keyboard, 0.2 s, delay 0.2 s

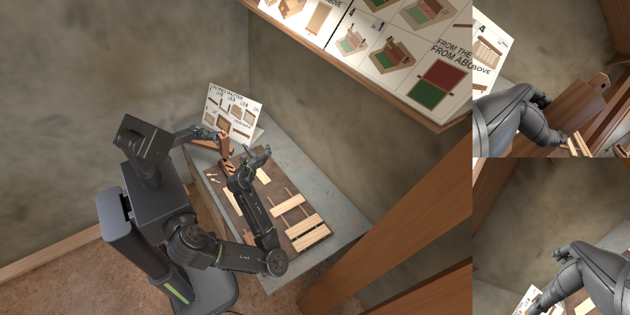R 38 768 669, -15 7 99, 96 26 13, 81, tips 13 -10 103, 18 89 104, 3 90 105, -11 90 102, -24 88 86. L -123 1043 937, 54 6 -84, -84 1 -54, 40, tips 12 -7 105, 17 -60 105, 3 -59 105, -10 -59 102, -23 -60 91. Base. Camera 1278, -4 78 62, 100 5 0

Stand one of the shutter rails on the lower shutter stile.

L> f1 x15
